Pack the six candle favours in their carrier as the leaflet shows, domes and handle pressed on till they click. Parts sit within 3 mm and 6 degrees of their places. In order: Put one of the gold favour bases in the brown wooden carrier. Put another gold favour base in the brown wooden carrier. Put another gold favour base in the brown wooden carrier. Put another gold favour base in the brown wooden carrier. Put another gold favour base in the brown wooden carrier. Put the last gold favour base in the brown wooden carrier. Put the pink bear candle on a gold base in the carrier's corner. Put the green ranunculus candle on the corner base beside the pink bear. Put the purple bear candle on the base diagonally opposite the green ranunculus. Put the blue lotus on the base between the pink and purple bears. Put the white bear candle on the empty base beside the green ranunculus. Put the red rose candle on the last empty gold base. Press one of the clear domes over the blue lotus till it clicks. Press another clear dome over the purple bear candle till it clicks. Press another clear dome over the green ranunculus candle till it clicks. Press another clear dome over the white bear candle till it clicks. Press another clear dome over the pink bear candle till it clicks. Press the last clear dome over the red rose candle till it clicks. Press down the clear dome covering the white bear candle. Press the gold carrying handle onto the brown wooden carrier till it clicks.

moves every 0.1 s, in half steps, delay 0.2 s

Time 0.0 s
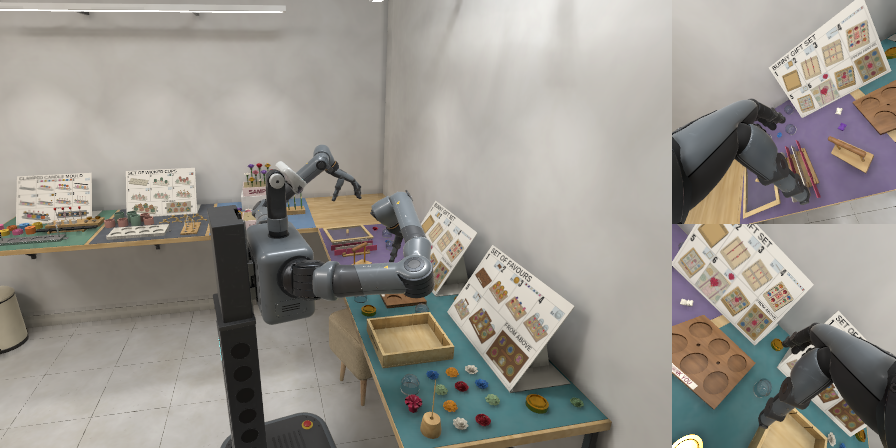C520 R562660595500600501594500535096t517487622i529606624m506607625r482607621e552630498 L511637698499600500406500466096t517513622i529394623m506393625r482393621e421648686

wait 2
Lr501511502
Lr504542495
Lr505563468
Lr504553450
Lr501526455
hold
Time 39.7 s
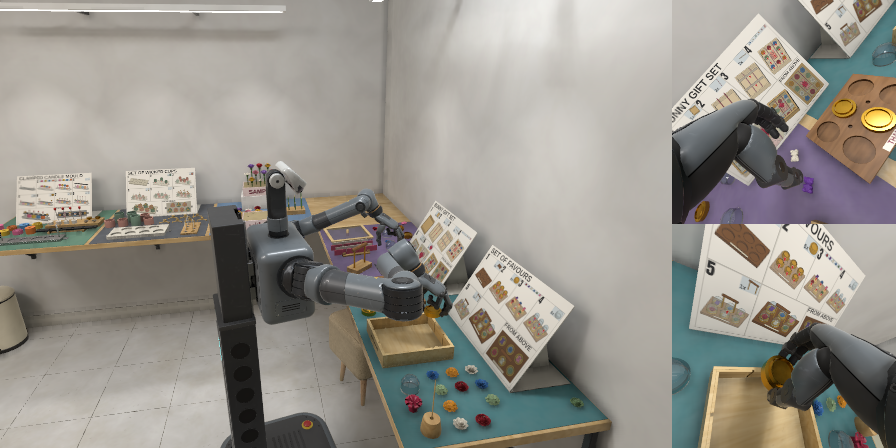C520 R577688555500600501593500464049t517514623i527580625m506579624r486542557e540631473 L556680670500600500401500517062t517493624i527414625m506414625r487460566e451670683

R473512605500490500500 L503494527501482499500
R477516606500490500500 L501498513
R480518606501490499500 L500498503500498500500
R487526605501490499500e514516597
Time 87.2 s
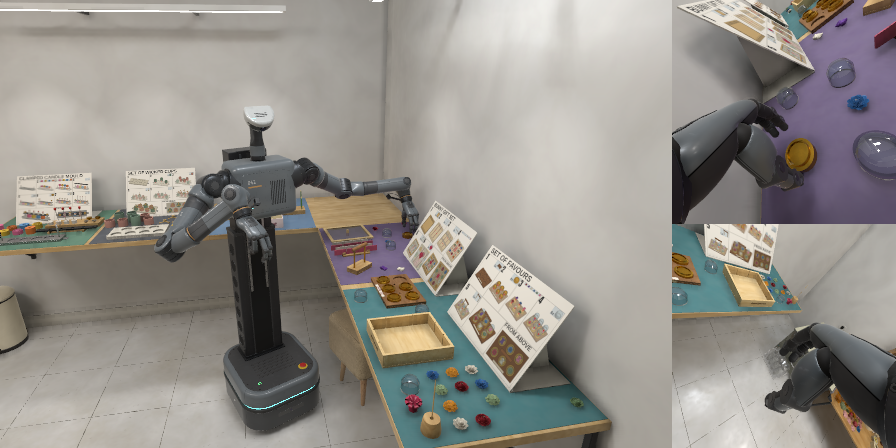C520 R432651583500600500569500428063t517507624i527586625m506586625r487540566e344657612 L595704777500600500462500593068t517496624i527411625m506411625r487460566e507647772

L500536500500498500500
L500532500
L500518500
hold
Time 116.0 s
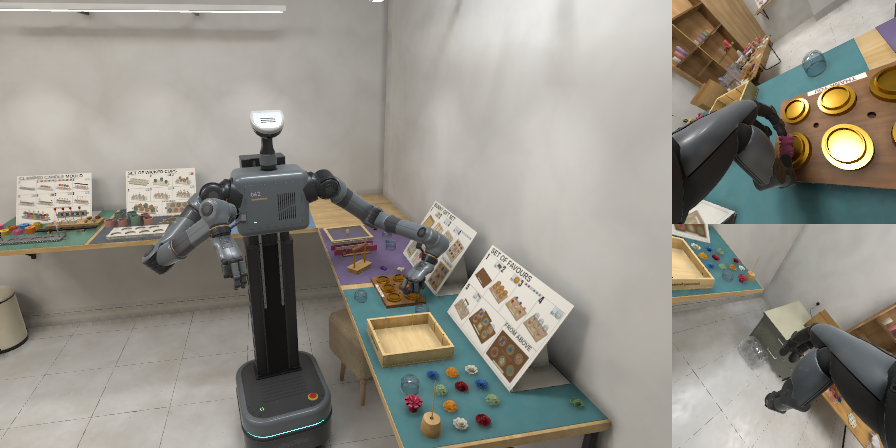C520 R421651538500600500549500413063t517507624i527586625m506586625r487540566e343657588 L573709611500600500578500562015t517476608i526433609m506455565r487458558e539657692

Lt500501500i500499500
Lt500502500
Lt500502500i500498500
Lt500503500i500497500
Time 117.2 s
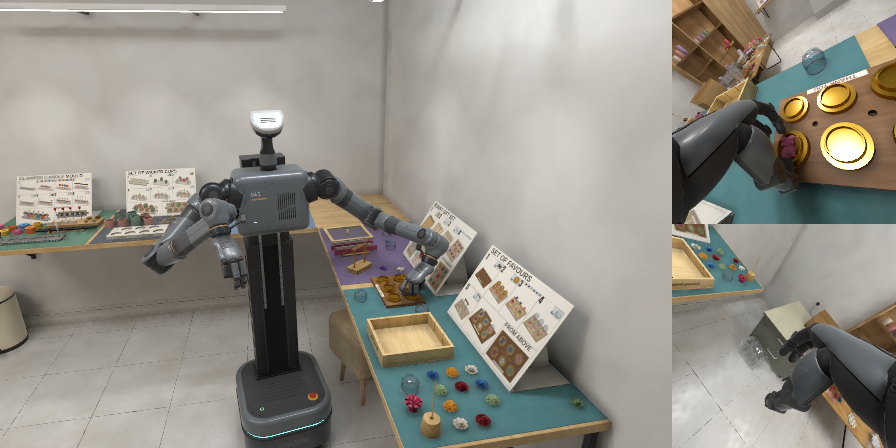C520 R421651538500600500549500413063t517507624i527586625m506586625r487540566e343657588 L573710611500600500578500562023t517481608i526426609m506456570r487459562e539657692

Lr500500502
L500498500m500500501
L500488500500498500500m500500501
L500476500500496500500
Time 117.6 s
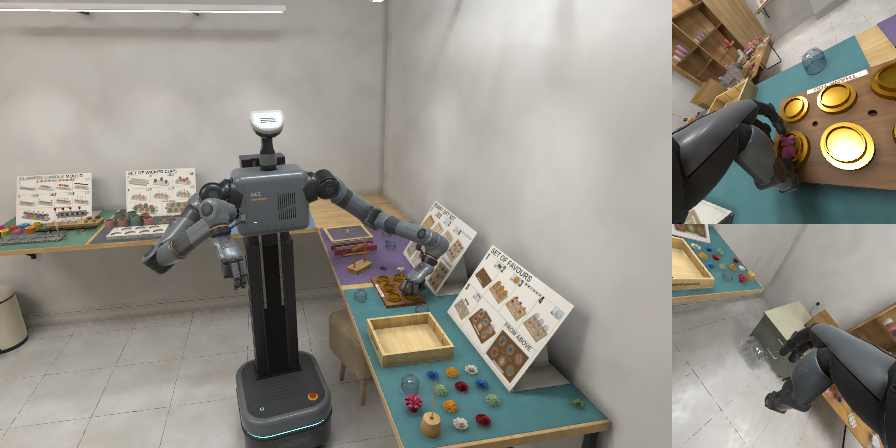C520 R421651538500600500549500413063t517507624i527586625m506586625r487540566e343657588 L573710611500600500578500562022t517480608i526427609m506456574r487460566e539657692

L504472502499486501500
L507472505499476501500
L508474506500470500500
L512474505500466500500
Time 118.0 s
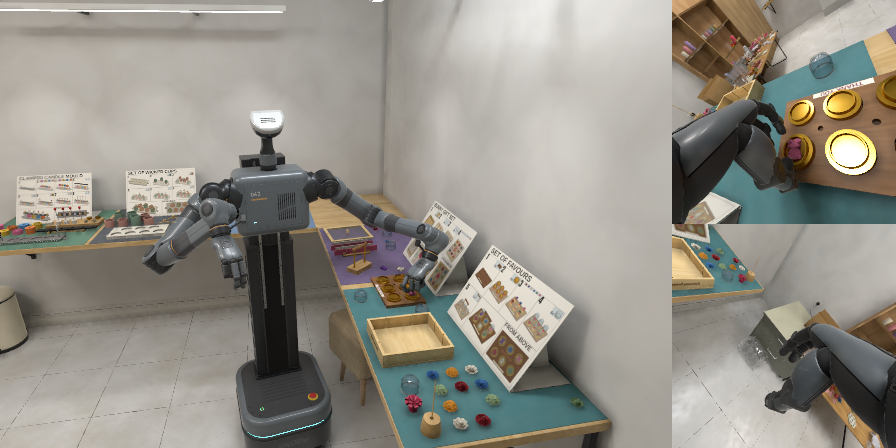C520 R421651538500600500549500413063t517507624i527586625m506586625r487540566e343657588 L573706611499600500573501568022t517480608i526427609m506456575r487460566e539657693

L515476508500464500500
L518476508500464500500
L518476508499466499500
L518476508500466500500
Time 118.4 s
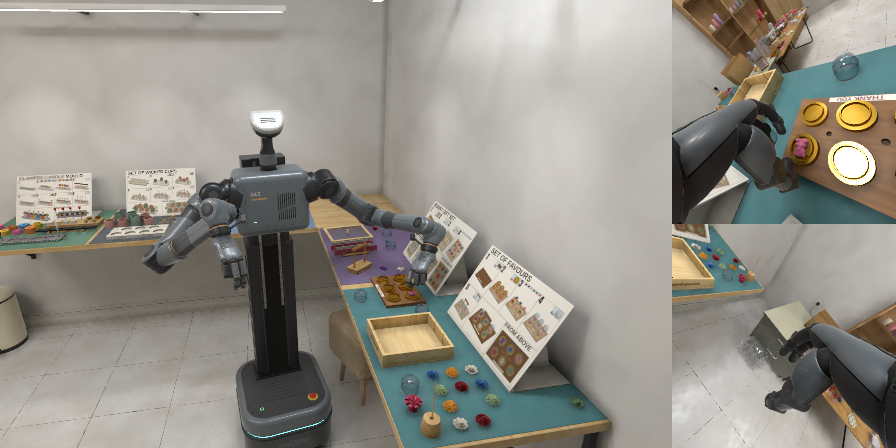C520 R421651538500600500549500413063t517507624i527586625m506586625r487540566e343657588 L576700613499600500554500584022t517480608i526427609m506456575r487460566e536657698

L518478508500466500500
L519478510500466500500
L519478510500466500500
L519478510500466500500
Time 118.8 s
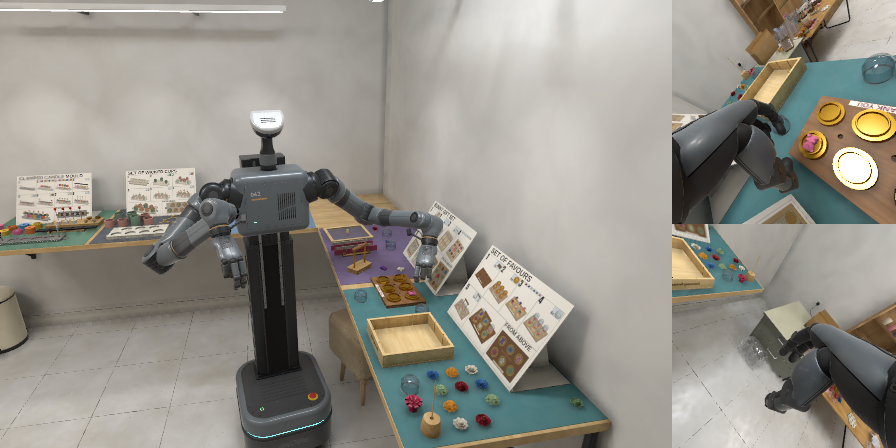C520 R421651538500600500549500413063t517507624i527586625m506586625r487540566e343657588 L580695615500600500530500595022t517480608i526427609m506456575r487460566e532657702

L518480508501468499500
L518482508501470499500
L514488506500476500500
L510492505499482499500
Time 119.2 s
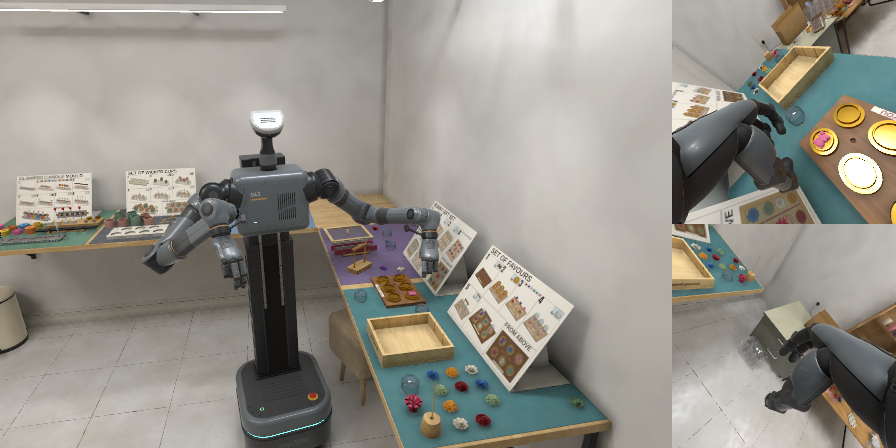C520 R421651538500600500549500413063t517507624i527586625m506586625r487540566e343657588 L584690617500600500505500600022t517480608i526427609m506456575r487460566e530657705

L505494503
L503498500500498500500
hold
hold
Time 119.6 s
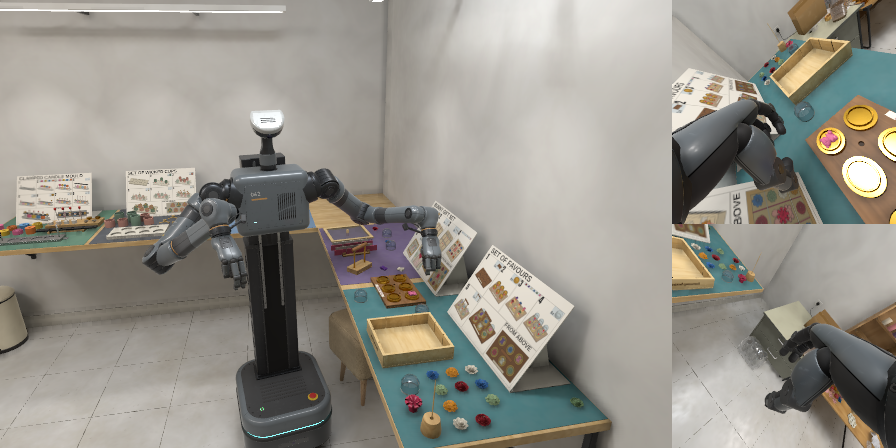C520 R421651538500600500549500413063t517507624i527586625m506586625r487540566e343657588 L586688618500600500494500600022t517480608i526427609m506456575r487460566e528658706

hold
B504500500
B511500499
L500500497 B518500498
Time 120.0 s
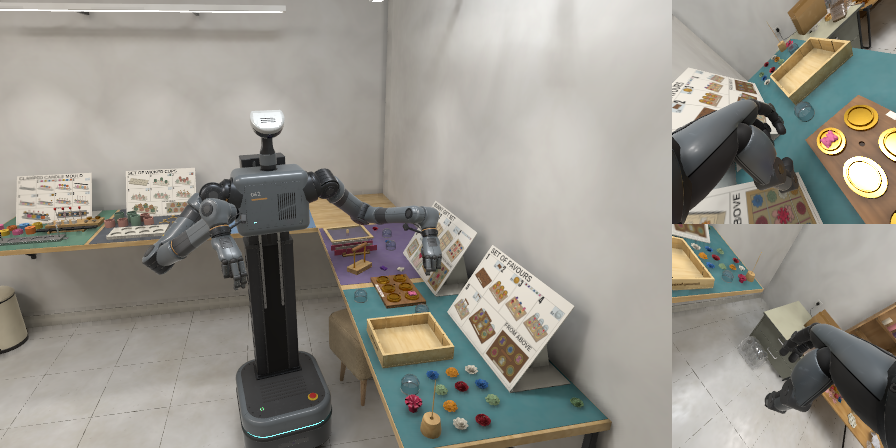C520 R421651538500600500549500413063t517507624i527586625m506586625r487540566e343657588 L586689617500600500494500600022t517480608i526427609m506456575r487460566e528658706

B526500496
B533500495
B540500494
B546500494
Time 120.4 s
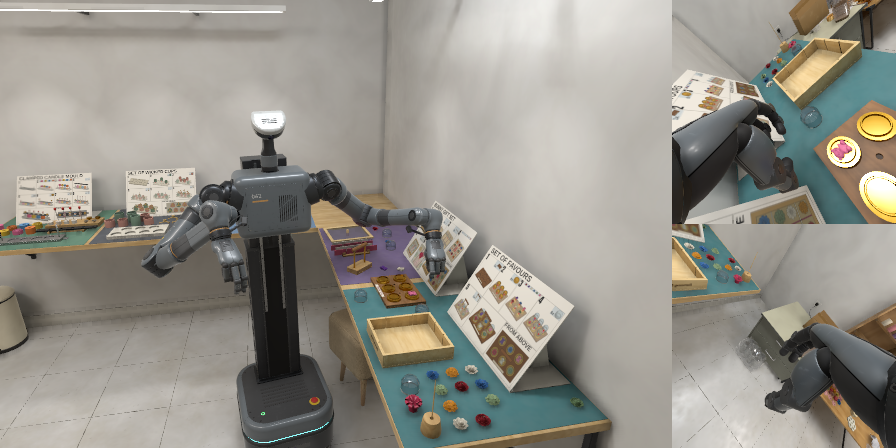C520 R424651529500600500549500413063t517507624i527586625m506586625r487540566e345657581 L589688608500600499494501600022t517480608i526427609m506456575r487460566e531658699

B552500494
B557499493
B561499492
B565499494
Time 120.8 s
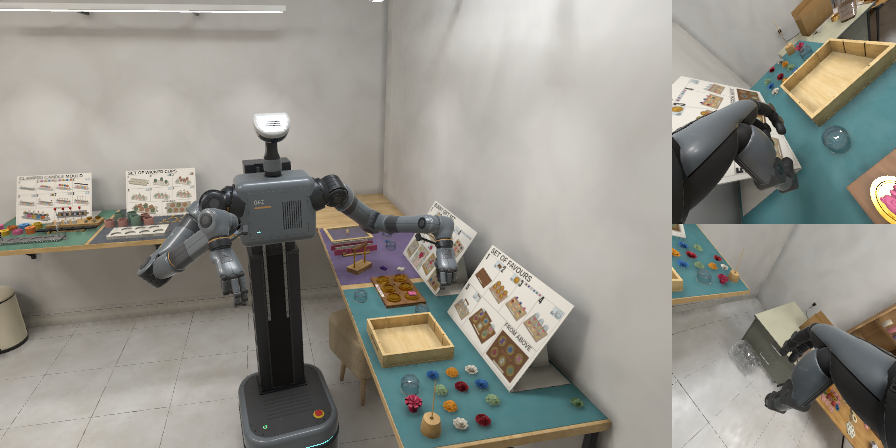C520 R428651510500600500548500412063t517507624i527586625m506586625r487540566e350657564 L594688586500600499496501600022t517480608i526427609m506456575r487460566e537658678

B568500495
B569500494
B571499492
B572499491
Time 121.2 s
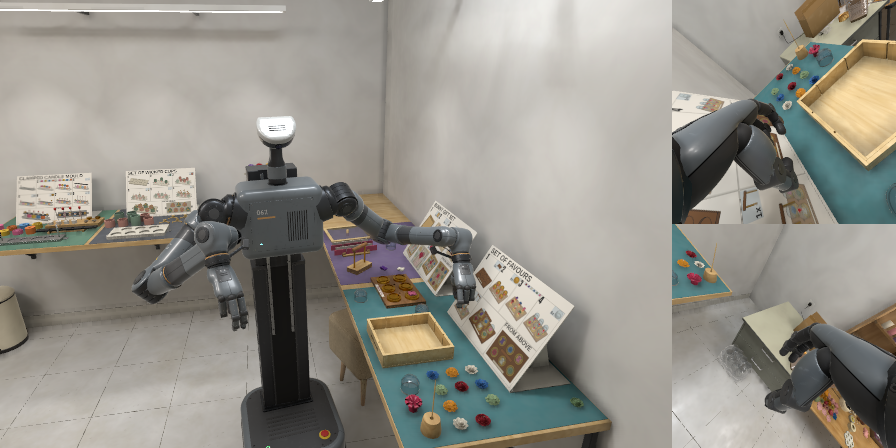C520 R434651482500600500546500411063t517507624i527586625m506586625r487540566e356657539 L601688555500600500498500600022t517480608i526427609m506456575r487460566e546658649

B572499493
B569500495
B567500494
B564500493
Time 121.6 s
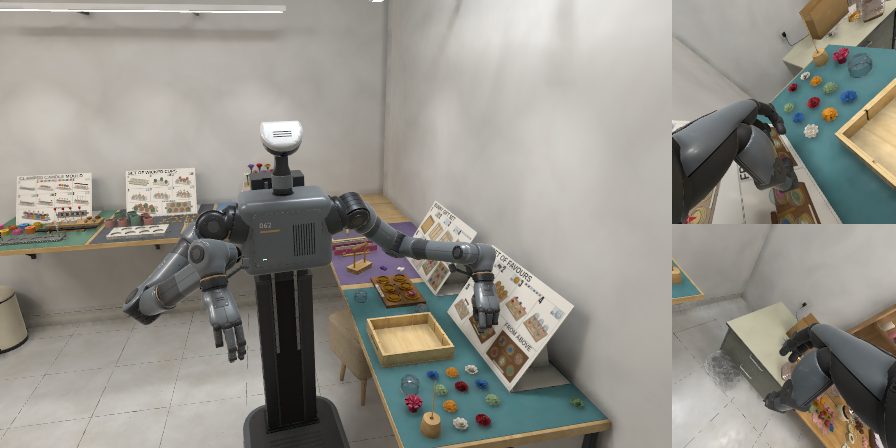C520 R439651452500600500543500410063t517507624i527586625m506586625r487540566e363657511 L608689520500600500501500600022t517480608i526427609m506456575r487460566e555658617

B561499492
B557499494
B551500496
B545500498
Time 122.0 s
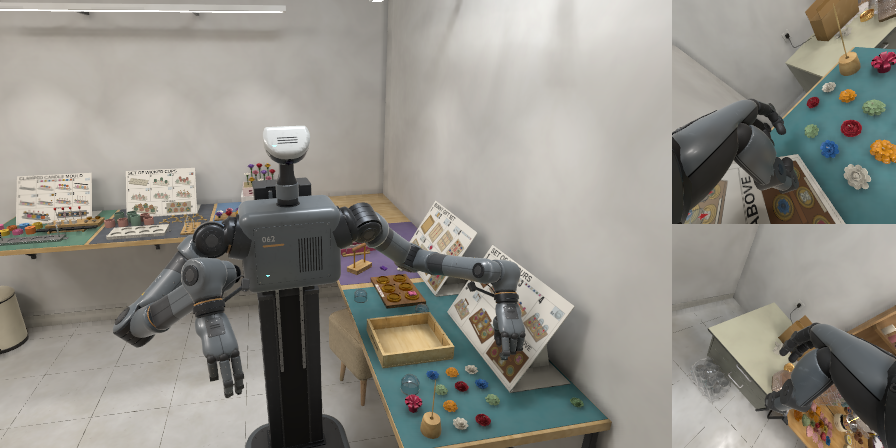C520 R443651425500600500541500409063t517507624i527586625m506586625r487540566e368657485 L614689490500600500503500600022t517480608i526427609m506456575r487460566e563658587

B539500496
B532500496
B525500497
B518500498
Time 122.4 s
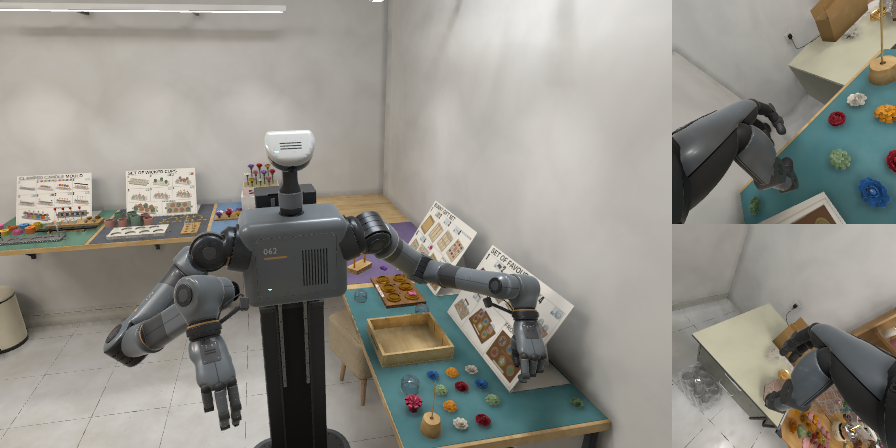C520 R446651407500600500541500409063t517507624i527586625m506586625r487540566e372657466 L617689470500600500504500600022t517480608i526427609m506456575r487460566e568658566

B510500499
hold
hold
hold
